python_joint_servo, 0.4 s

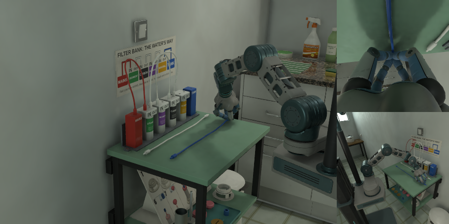R joints -90 98 48 79 29 30 2, 580 -51 27, 26 -46 -85, 81 -38 45, 3, tips 0 -12 155, 11 0 155, 0 10 154, -11 0 154. Torso joints 527. Camera -654 1367 719, 72 -61 -34, -65 -76 1
arm.servo_j([-1.567, 1.702, 0.839, 1.374, 0.503, 0.516, 0.038])
arm.gripper.move(0.003)
arm.move_thumb(0.000, -0.012, 0.155)
arm.move_index(0.011, 0.000, 0.155)
arm.move_middle(0.000, 0.010, 0.154)
arm.move_ring(-0.011, 0.000, 0.154)
torso.move(0.527)

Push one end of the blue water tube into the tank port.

arm.servo_j([-1.393, 1.690, 0.877, 1.247, 0.366, 0.674, -0.077])
arm.gripper.move(0.000)
arm.move_thumb(0.000, -0.011, 0.155)
arm.move_index(0.008, 0.000, 0.154)
arm.move_middle(0.000, 0.009, 0.154)
arm.move_ring(-0.010, 0.000, 0.154)
